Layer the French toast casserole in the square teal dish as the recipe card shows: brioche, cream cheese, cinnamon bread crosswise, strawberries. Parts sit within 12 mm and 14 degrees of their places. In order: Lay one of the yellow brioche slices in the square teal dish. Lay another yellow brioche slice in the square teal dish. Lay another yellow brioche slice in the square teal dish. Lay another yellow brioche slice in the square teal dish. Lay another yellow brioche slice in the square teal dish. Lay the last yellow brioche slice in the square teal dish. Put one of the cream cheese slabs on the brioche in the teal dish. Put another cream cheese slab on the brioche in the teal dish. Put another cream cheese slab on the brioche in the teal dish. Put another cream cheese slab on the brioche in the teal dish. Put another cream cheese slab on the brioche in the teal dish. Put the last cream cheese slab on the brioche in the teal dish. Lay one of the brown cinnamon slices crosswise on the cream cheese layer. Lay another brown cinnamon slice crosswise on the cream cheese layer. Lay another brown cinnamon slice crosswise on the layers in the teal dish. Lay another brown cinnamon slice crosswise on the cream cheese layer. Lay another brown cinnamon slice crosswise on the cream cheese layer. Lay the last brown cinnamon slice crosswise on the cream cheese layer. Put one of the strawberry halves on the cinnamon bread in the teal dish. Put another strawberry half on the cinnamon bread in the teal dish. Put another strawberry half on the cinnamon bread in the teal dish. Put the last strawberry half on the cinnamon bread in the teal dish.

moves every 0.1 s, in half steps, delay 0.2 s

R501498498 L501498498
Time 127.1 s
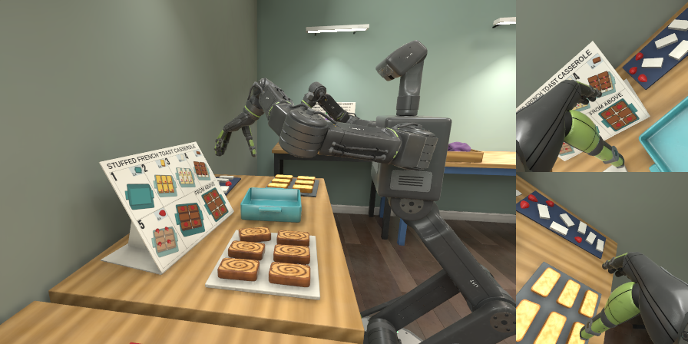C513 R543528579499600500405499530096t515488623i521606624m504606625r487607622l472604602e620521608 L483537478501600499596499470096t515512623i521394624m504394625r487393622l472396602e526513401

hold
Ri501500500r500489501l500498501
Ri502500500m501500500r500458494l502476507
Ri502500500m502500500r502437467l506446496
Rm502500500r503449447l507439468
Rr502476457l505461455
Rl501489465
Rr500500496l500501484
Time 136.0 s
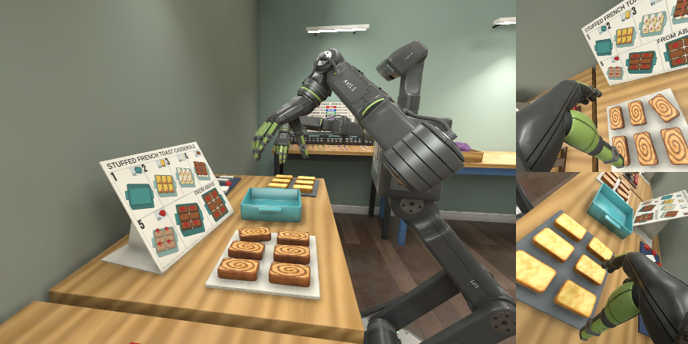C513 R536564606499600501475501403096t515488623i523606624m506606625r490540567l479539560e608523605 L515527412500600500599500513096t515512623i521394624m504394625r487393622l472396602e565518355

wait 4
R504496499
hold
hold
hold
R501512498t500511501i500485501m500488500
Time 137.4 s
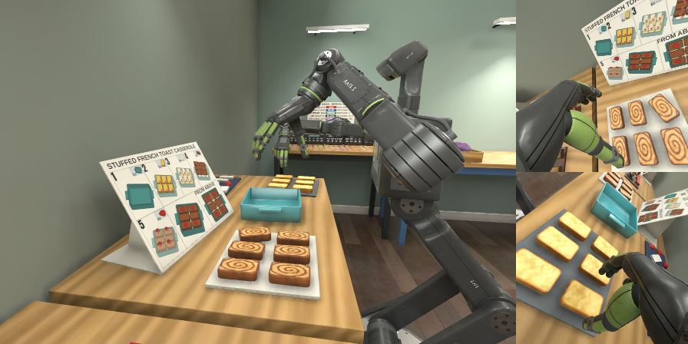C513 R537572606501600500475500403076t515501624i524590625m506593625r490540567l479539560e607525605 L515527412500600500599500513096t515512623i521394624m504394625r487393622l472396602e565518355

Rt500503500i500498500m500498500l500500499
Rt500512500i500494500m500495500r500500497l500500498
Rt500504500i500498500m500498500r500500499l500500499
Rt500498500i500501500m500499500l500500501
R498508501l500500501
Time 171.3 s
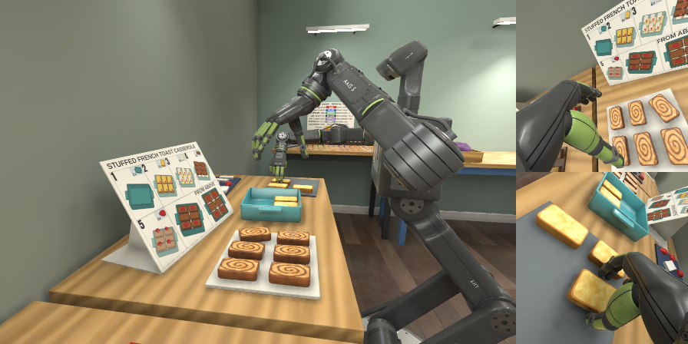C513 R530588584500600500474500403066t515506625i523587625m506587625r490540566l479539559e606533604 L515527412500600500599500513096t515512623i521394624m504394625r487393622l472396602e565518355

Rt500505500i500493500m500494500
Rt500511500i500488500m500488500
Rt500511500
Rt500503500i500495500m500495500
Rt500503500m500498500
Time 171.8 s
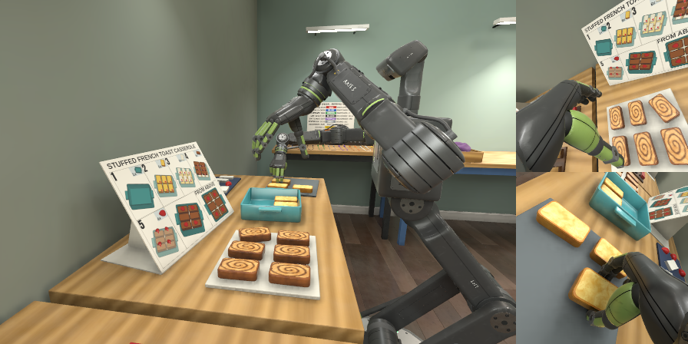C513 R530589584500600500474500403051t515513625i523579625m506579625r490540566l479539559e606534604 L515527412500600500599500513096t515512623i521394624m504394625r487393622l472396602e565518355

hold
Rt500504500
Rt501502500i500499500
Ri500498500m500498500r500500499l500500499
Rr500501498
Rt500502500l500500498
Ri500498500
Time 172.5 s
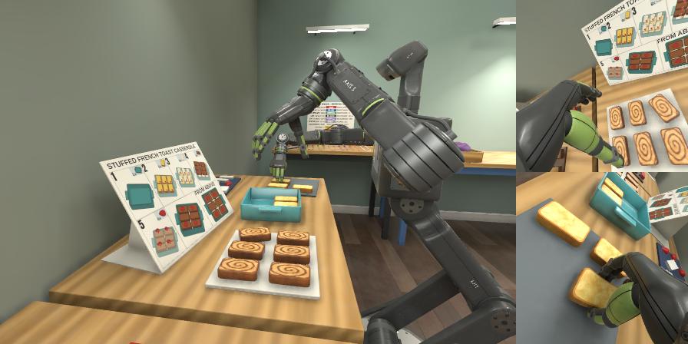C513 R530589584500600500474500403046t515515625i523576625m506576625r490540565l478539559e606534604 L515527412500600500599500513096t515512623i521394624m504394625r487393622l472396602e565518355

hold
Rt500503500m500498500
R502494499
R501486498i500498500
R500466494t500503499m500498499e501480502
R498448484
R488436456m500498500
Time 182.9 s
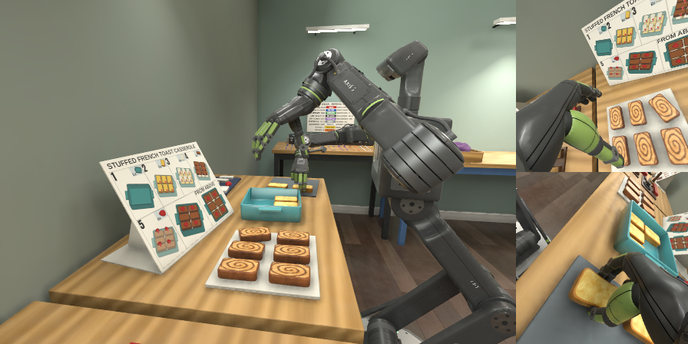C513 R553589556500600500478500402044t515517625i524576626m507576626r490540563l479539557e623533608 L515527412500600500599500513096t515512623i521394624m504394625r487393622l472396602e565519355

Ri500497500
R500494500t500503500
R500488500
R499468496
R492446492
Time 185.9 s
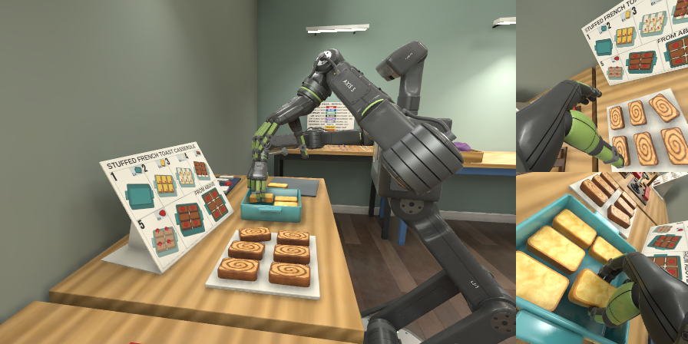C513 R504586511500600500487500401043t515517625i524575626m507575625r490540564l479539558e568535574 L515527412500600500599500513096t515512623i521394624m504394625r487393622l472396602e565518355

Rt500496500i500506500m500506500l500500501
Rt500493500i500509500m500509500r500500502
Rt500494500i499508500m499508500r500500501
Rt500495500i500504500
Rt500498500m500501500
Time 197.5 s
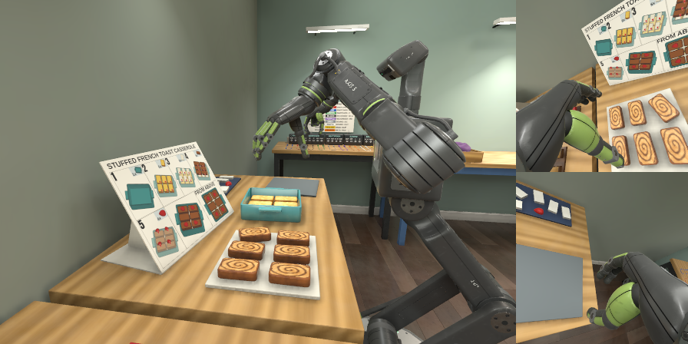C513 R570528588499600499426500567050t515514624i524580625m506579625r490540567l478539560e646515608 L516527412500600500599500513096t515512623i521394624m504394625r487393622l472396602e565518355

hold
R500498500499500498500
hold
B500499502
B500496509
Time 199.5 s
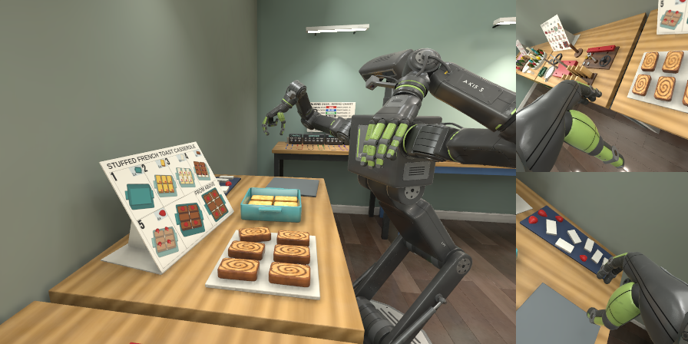C513 R520527576501600500401501517050t515514624i524580625m506579625r490540567l478539560e574515632 L569527398499600500577500564096t515512623i521394624m504394625r487393622l472396602e641518375

B501470568
B500473562
B500476554
B500480547
B500483539
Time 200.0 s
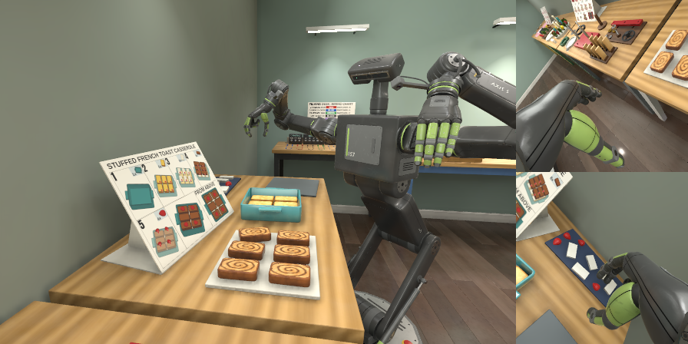C513 R500527560501600500401501490050t515514624i524580625m506579625r490540567l478539560e537515629 L595527402500600500556500583096t515512623i521394624m504394625r487393622l472396602e671518400

B500487530
B500491520
B500496511
hold
hold
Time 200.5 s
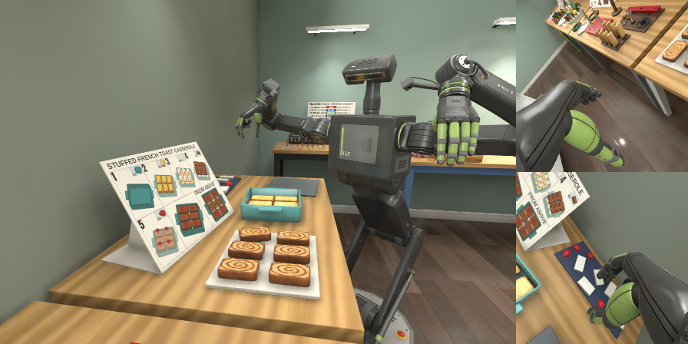C513 R492527550501600500403501476050t515514624i524580625m506579625r490540567l478539560e519515623 L608527406500600500544500590096t515512623i521394624m504394625r487393622l472396602e683518414

hold
hold
hold
R479512516500496500500
R458528530500490500500
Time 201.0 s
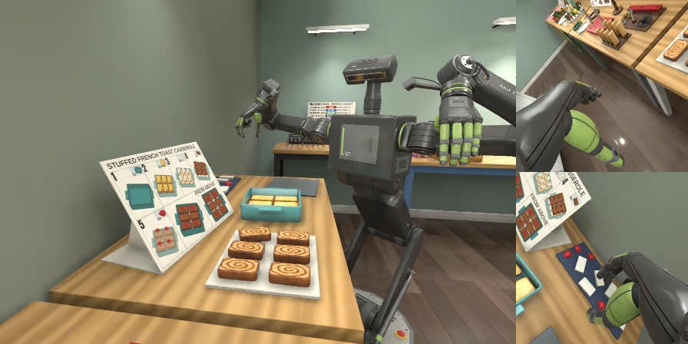C513 R492527549501600500403501476050t515514624i524580625m506579625r490540567l478539560e518515623 L608527406500600500544500590096t515512623i521394624m504394625r487393622l472396602e683518415

R439544543500474500500
R426556555498456501500
R417564561498442501500
R415568562498432501500
R416572559499430502500
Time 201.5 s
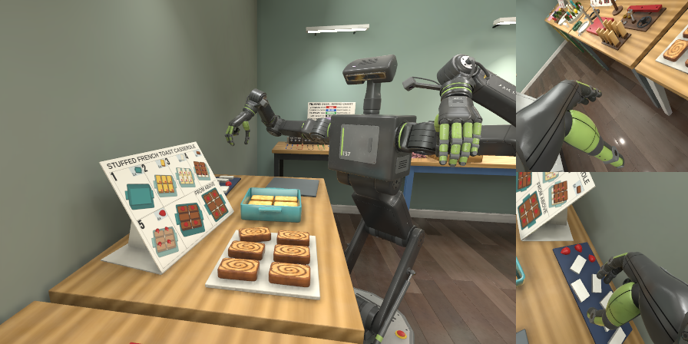C513 R477538560501600500412501452050t515514624i524580625m506579625r490540567l478539560e526525631 L608527406500600500544500590096t515512623i521394624m504394625r487393622l472396602e683518415

R418574557499430502500
R421576554498432501500
R427576551499434502500
R434574547499440502500
R443570542501448502500
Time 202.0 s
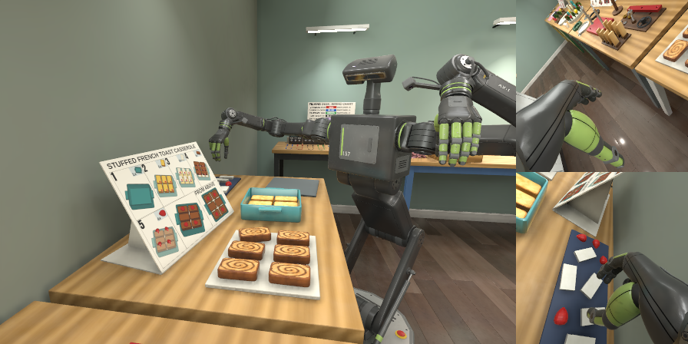C513 R455559576502600500460501408050t515514624i524580625m506579625r490540567l478539560e528527632 L608527406500600500544500590096t515512623i521394624m504394625r487393622l472396602e683518415

R455566533501458504500
R469560523501472504500
R483542513501486502500
R495516505
R501500502
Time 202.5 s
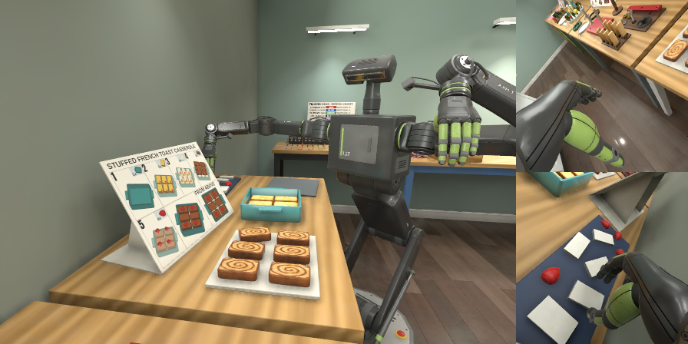C513 R442578585500600500498500400050t515514624i524580625m506579625r490540567l478539560e513523617 L608527406500600500544500590096t515512623i521394624m504394625r487393622l472396602e683518415

hold
hold
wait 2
R501496498
R503496497
R504496499500498500500
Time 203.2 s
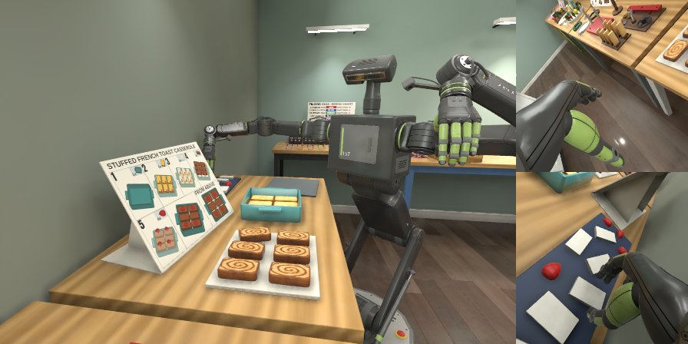C513 R442579585500600500499500400050t515514624i524580625m506579625r490540567l478539560e511523615 L608527406500600500544500590096t515512623i521394624m504394625r487393622l472396602e683518415

R502498499
hold
R501502498
R502522493500502500500
R501542487
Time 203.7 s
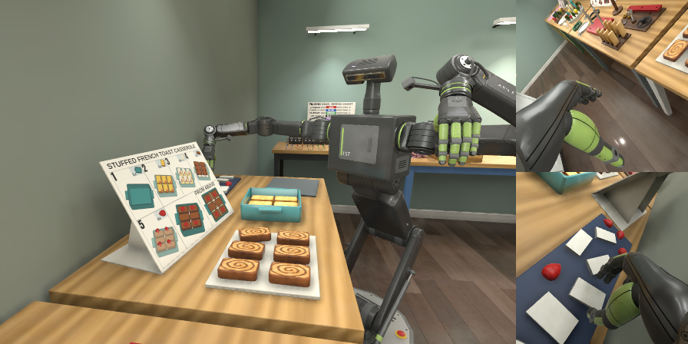C513 R442579585500600500499500400050t515514624i524580625m506579625r490540567l478539560e511523615 L608527406500600500544500590096t515512623i521394624m504394625r487393622l472396602e683518415

R502548491
R501542498
R502524499
hold
hold
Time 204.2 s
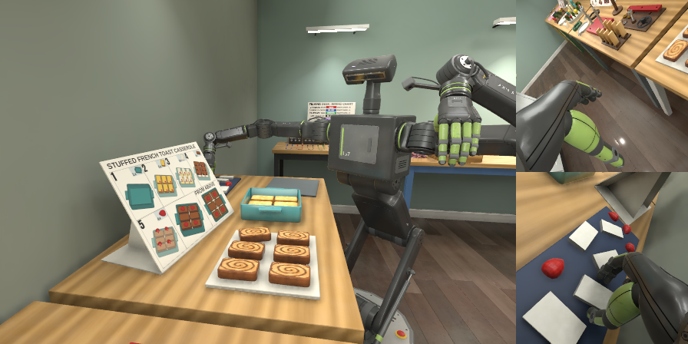C513 R442588583501600500499500400050t515514624i524580625m506579625r490540567l478539560e510526614 L608527406500600500544500590096t515512623i521394624m504394625r487393622l472396602e683518415

Ri499500500
Rm500501501
hold
Rt500505501i500495501m500496501
Rt500505500i500495500
Rt500505500i500495500m500495500
R501500502t500501500i500499500m500499500r500500499
Rt500502500i500499500m500498500r500500498l501500498
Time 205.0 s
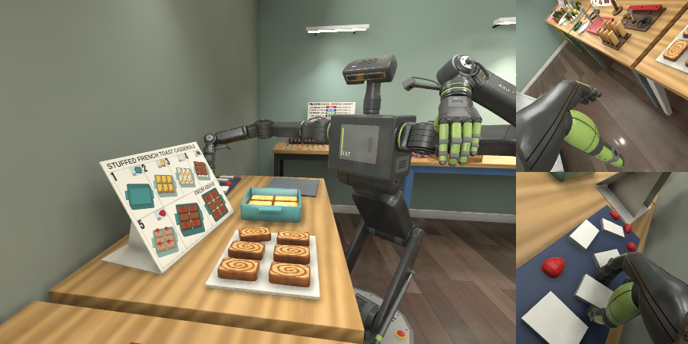C513 R442590583500600499499499400044t515517625i523576626m506577626r490540567l478539560e510527614 L608527406500600500544500590096t515512623i521394624m504394625r487393622l472396602e683518415

Rt500502500i500499500m500499500r500500497
Rl500500498
Rt500502500i500498500m500498500r500501498l500500498
Rt500502500
hold
R502498501t500502500i500498500m500498500
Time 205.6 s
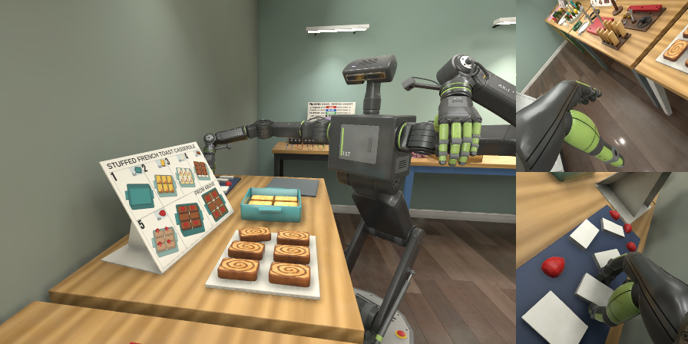C513 R441590583500600500499500400038t515520624i523574625m506574625r490540564l479539557e510527613 L608527406500600500544500590096t515512623i521394624m504394625r487393622l472396602e683518415

Rt500502500
Rt500502500i500498500
Rm500498500
hold
Ri500498500l500500501
Rr500500501
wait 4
Rr500500501
Rl500500501
R502498499
R502494499501500502500
R507484494
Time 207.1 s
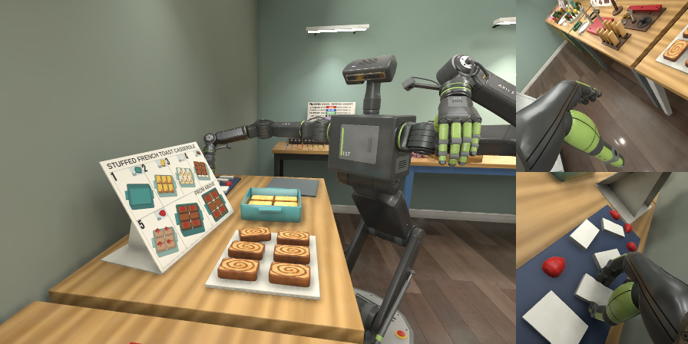C513 R442590583500600500499500400035t515522625i523571626m506572625r490541564l478539558e510526614 L608527406500600500544500590096t515512623i521394624m504394625r487393622l472396602e683518415

R518468481
R535460460498500501500
R555460434496502499500
R571464417494502500500
R578468411492502500500
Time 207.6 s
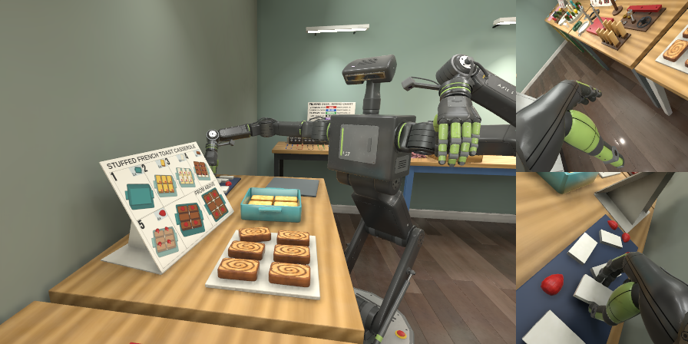C513 R447583577500600499498499400034t515522625i523571626m506571625r490541565l478539558e514525619 L608527406500600500544500590096t515512623i521394624m504394625r487393622l472396602e683518415

R579474409490504501500
R581480406490504501500
R581482406489502499500
R581484406489502499500
R581486406490504501500
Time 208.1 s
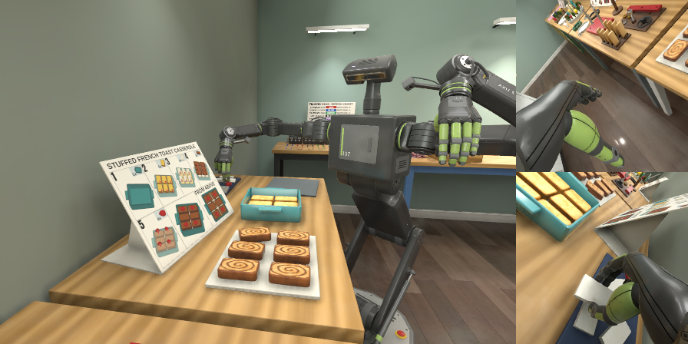C513 R468576551499600492495492400034t515522625i523571626m506571625r490541565l478539558e522525628 L608527406500600500544500590096t515512623i521394624m504394625r487393622l472396602e683518415

R581488406490504501500
R581490408489504499500
R579490409490504501500e474488474 Le501500502
R579490407490502501500e465482464 Le501500502
R579490407490502501500e460482451
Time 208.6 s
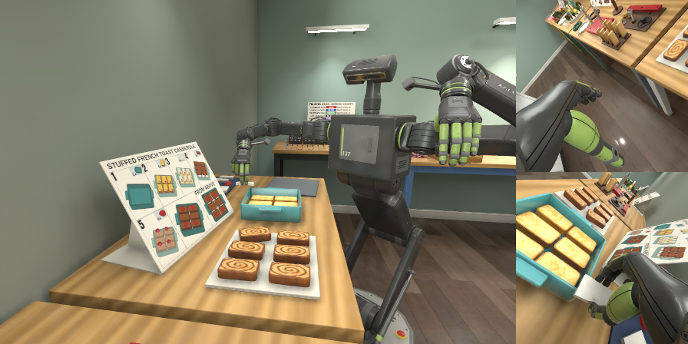C513 R489574525498599483492483402034t515522625i523571626m506571625r490541565l478539558e521525626 L608527406500600500544500590096t515512623i521394624m504394625r487393622l472396602e683518415

R581496408492504500500e454484442
R581494408490504501500e451486426
R579496409490504501500e450492414
R576498412492504500500e452500399
R568496420494504500500
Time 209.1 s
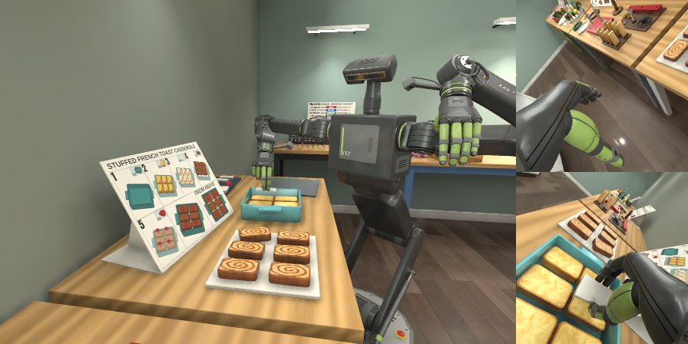C513 R509572501496597476490476404034t515522625i523571626m506571625r490541565l478539559e509520611 L608527406500600500544500590096t515512623i521394624m504394625r487393622l472396602e683518415

R552496439496502499500
R535498460
R514498484
hold
R499498504498500501500
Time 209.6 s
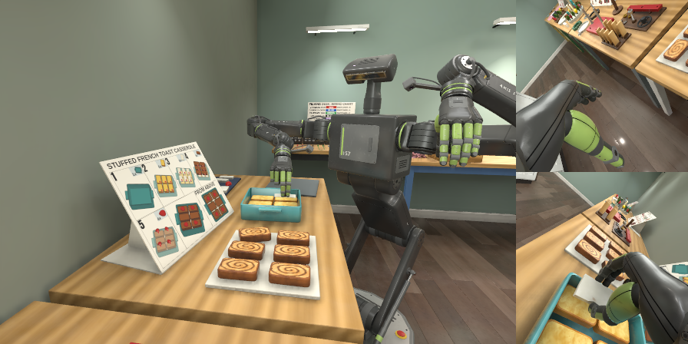C513 R526572480496596472488472405034t515522625i523571626m506571625r490541565l478539559e499522588 L608528406500600500544500590096t515512623i521394624m504394625r487393622l472396602e683518415

hold
hold
hold
hold
R500500506
hold
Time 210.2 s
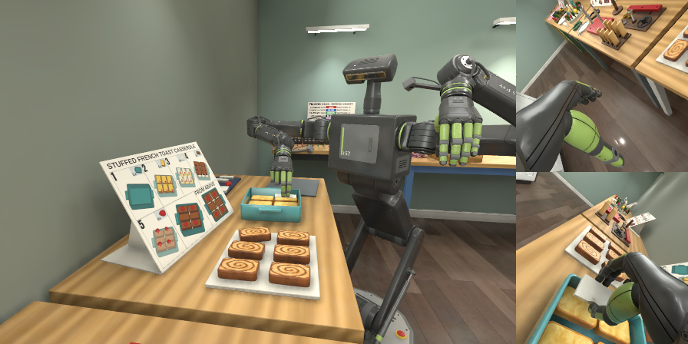C513 R525572481496596471488471405034t515522625i523571626m506571625r490541565l478539558e499522587 L608527406500600500544500590096t515512623i521394624m504394625r487393622l472396602e683518415

hold
hold
R502522508
R503544512
R503550512
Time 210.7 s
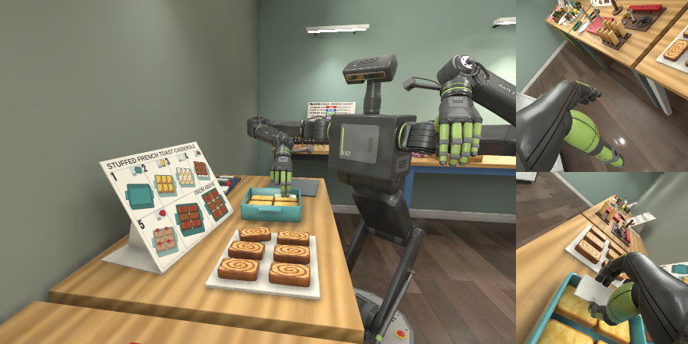C513 R525573481496596471488471405034t515522625i523571626m506571625r490541565l478539558e499522588 L608527406500600500544500590096t515512623i521394624m504394625r487393622l472396602e683518415

R502542506
R501524502t500501500i500500499m500501500
R501506502t500498500i500503500m500503500r500499501l501500501
Rt500496500i500505500m500505500
R501498502
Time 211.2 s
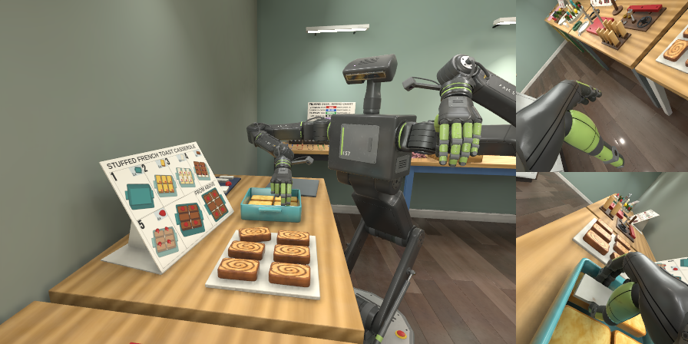C513 R526583483496596471488471405035t515521625i524571625m506571625r490541565l478539559e499530588 L608527406500600500544500590096t515512623i521394624m504394625r487393622l472396602e683518415

Rm500504500
Rm500503500
Rm500503500
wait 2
R500470500499500498500
R496442507t500497500i500503500m500506501e501456512 Le498500501
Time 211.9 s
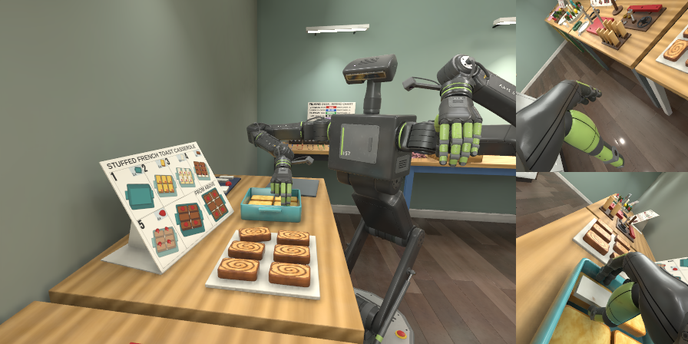C513 R526583483496596471488471405043t515518625i524576626m506576625r490540566l479539559e499530589 L608527406500600500544500590096t515512623i521394624m504394625r487393622l472396602e683518415

R478438541502500499500m500503500
R459450579504498499500m500501500
R445468606506498498500
R440484615508498498500
R438494618510498499500
